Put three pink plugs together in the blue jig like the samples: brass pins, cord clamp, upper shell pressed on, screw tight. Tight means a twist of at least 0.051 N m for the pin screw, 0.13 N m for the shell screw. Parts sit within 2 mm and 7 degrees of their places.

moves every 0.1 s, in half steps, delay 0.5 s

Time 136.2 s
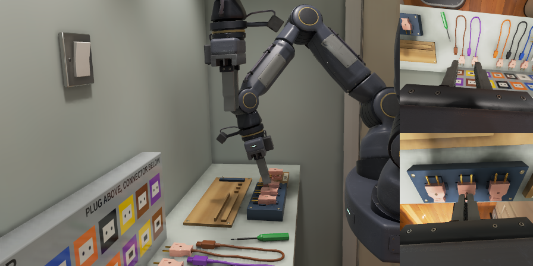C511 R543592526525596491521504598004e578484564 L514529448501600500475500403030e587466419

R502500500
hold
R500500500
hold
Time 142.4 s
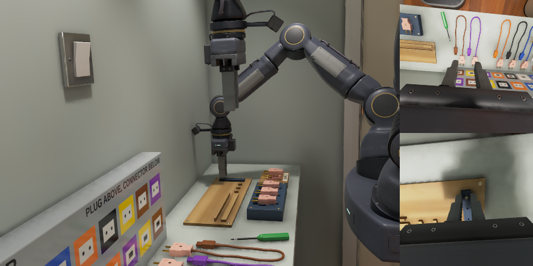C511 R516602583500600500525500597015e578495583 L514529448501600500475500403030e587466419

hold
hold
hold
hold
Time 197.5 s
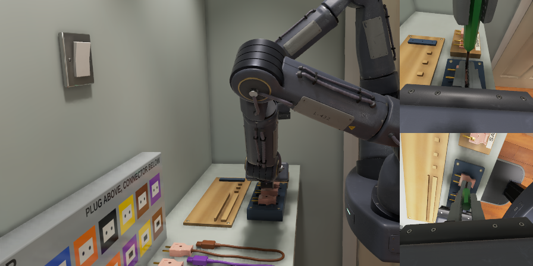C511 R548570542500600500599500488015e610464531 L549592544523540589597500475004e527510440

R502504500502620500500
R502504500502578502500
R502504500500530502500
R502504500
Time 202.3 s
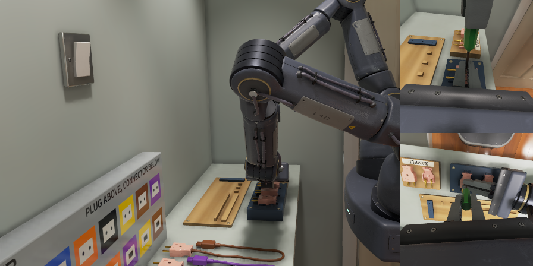C511 R548570542500600500495500400015e609468565 L548592544523540589597500475004e527511440

R502504498500622500500
R502504498500620500500 L502498500
R502504500500620500500 L502496500
R502504500498620500500e497494476
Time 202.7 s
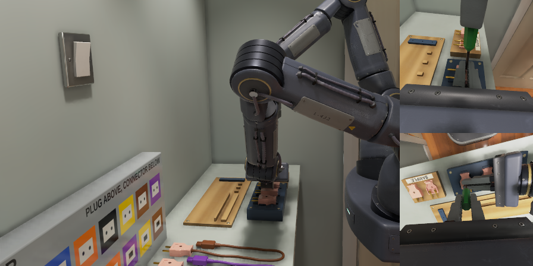C511 R548570542500600500445500417015e610467562 L548592544523540589597500475004e527511440

R502504500498620500500
R502504498500620500500
R502504498500620500500
R502504498498620500500
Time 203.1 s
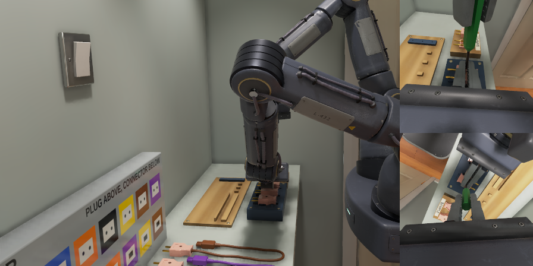C511 R548570542500600500401500488015e610466559 L548592544523540589597500475004e527510440

R502504498498622500500
R502504498498622500500
R502504498500622500500e498498466
R502504498500618502500
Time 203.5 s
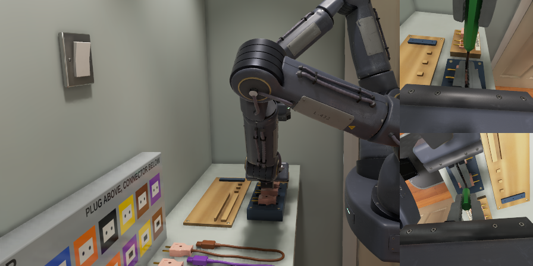C511 R548570542500600500425500567015e610465554 L548592544523540589597500475004e527510440

R502504498500620502500
R502504500498620502500
R500504500498620500500
R500504500500618500500e493500452
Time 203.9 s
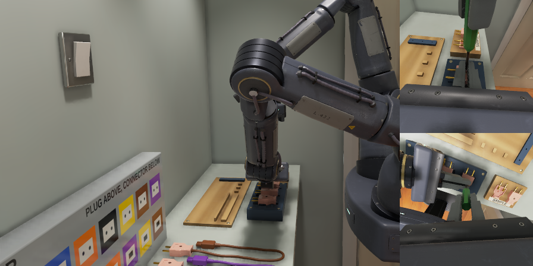C511 R548570542501600500502500600015e610464549 L549592544523540589597500475004e527510440

R502504500500618502500
R502504500500618502500
R502504500500620502500
R502504500500618500500
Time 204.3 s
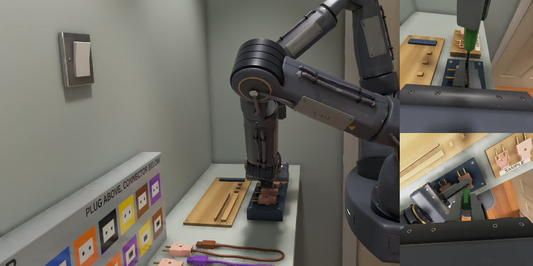C511 R548570542500600500577500564015e610464542 L549592544523540589597500475004e528510440

R502504500500622500500
R502504500500622500500e485516423
R502504500502620500500
R502504500502618500500
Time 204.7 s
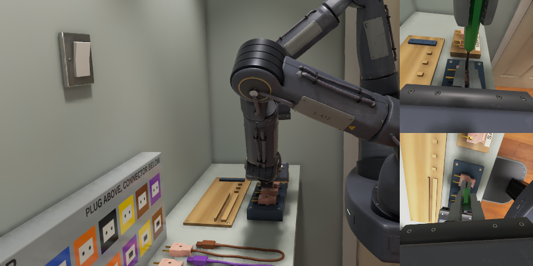C511 R548570542500600499599500485015e610464532 L549592544523540589597500475004e528510440

R502504500502620500500
R502504500500612500500
R502504500500572500500
hold
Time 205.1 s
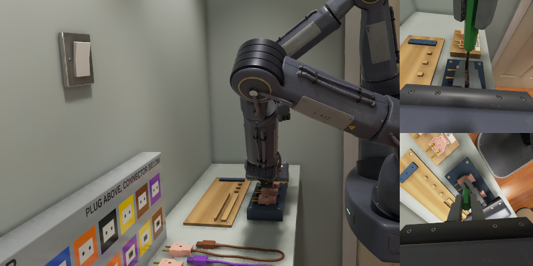C511 R548570542500600499553499415015e608467518 L548592544523540589597500475004e527510440

hold
hold
R502504500500492500500 L502500500
R502504500500484500510 L502502500
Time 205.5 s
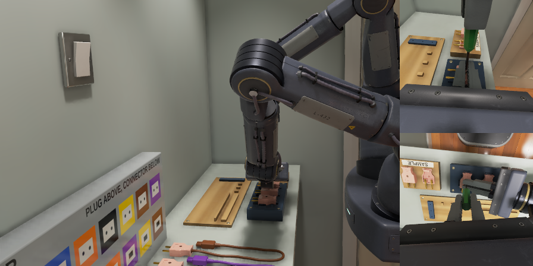C511 R548570542500600499483499401015e605472505 L548592544523540589597500475004e527510440

R502504500500488500509
hold
hold
R502498500500490502500
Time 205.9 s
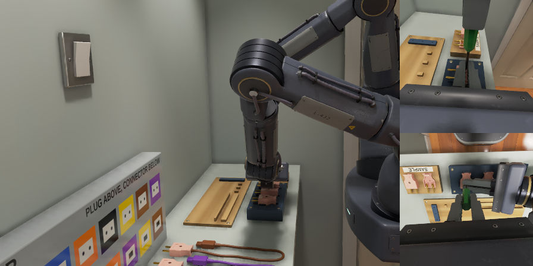C511 R548570542500600500483500401015e605472505 L548592544523540589597500475004e527510440

R502496500500450502500
R504494499500404500500
R502494502500382500500
R502496502500378500500
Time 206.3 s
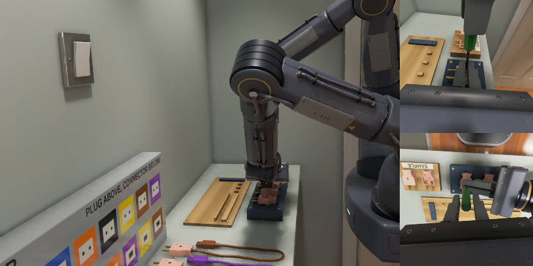C511 R548571542500600500488500401024e605472506 L548592544523539589597500475004e527511440

R502498502500376500500
R502500500500380500500
R502500500500380500500
R502498500500380500500
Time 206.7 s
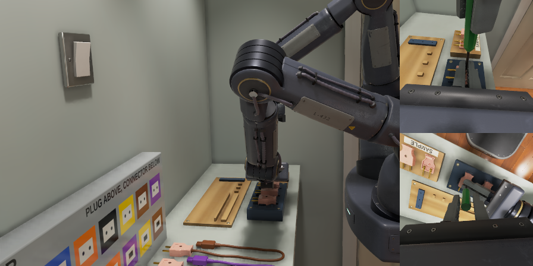C511 R548570542500600500544500410024e608468516 L548592544523539589597500475004e527511440

R502498500500376500500
R502498500500380500500
R502498500500376500500
R502498500500376500500
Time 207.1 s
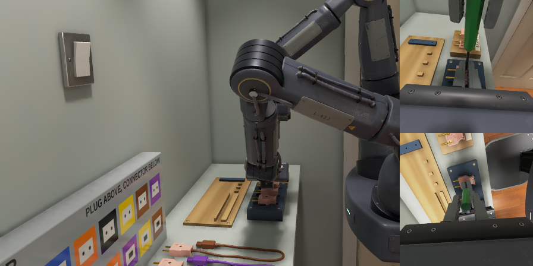C511 R548571542500600500598500479024e610464530 L548592544523539589597500475004e527511440

R502500500500378500500
R502500500500376500500
R502500500500380500500
R502498500500378500500e497504521
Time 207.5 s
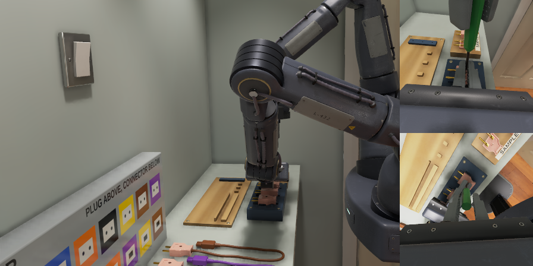C511 R548570542500600500577500564024e610464542 L548592544523539589597500475004e527511440

R502498500500376500500
R502498500500376500500
R502500500500378500500
R502500500500376500500
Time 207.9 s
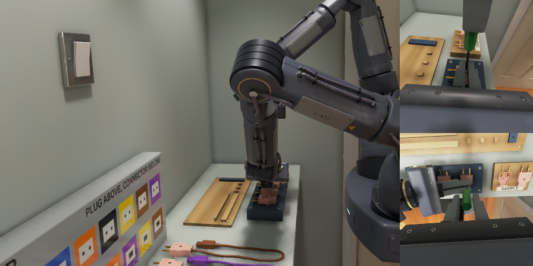C511 R548570542500600500499500600024e610464550 L548592544523539589597500475004e527510440

R502500500500378500500
R502498500500380502500
R502498500500378502500
R502498500500378500500e499504513
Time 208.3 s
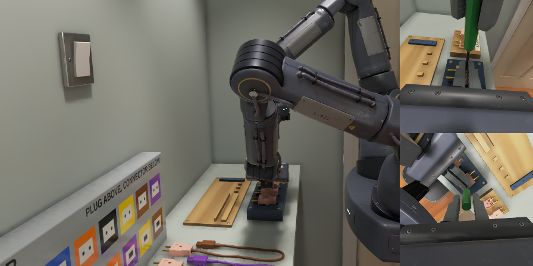C511 R548570542500600500421500561024e610465555 L548592544523539589597500475004e527511440

R502500500500378500500
R502500500500376500500
R502500500500380500500
R500498500500384500476
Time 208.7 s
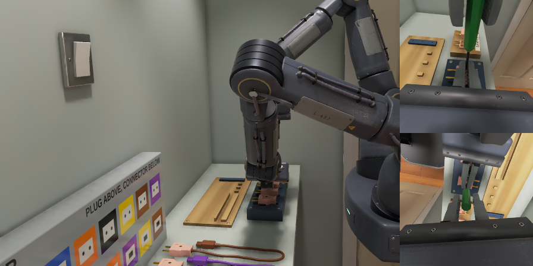C511 R548570542500600500403500476024e610466559 L548592544523539589597500475004e527510440

R502498500500426500500
R502498500500472500500
hold
hold
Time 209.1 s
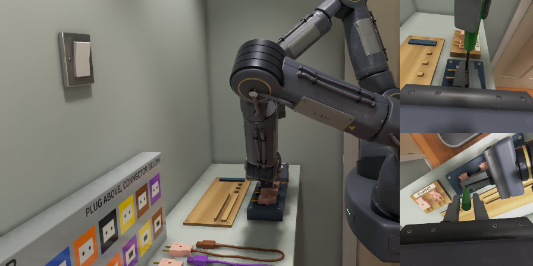C511 R548570542500600500457500410024e609467562 L548592544523539589597500475004e527511440

hold
R502500500500508502500
R502502500500548502500
R502504500500592500500
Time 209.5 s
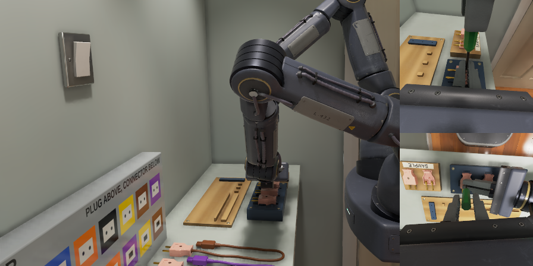C511 R548570542500600500489500401015e609468564 L548592544523539589597500475004e527511440

R502506500500614500500e495494479
R502506500500620500500 L502502498498500500510
R502506500500622500500 L502500498
R502506500500620500500
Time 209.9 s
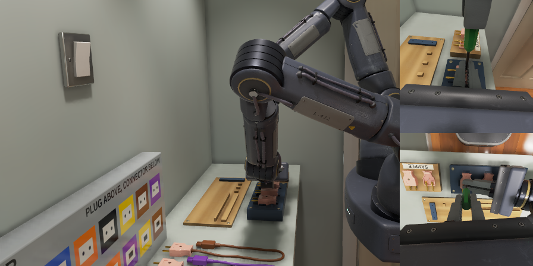C511 R548570542500600500475500403015e609467563 L549592544523539589597500475004e527511440

R502506500500622500500
R502506500500620500500 L502502500
R502506500498622500500 L502504500
R502506500498620500500e498496474 L500506500
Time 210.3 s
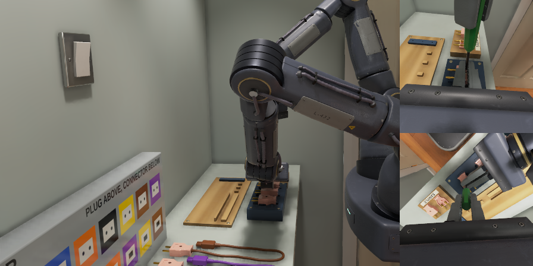C511 R548570542500600500412500453015e610466560 L548592544523540589597500475013e527510440

R502506500500622500500 L500506500
R502506498500620500500 L502504500
R502506498500622500500
R502506500498622500500
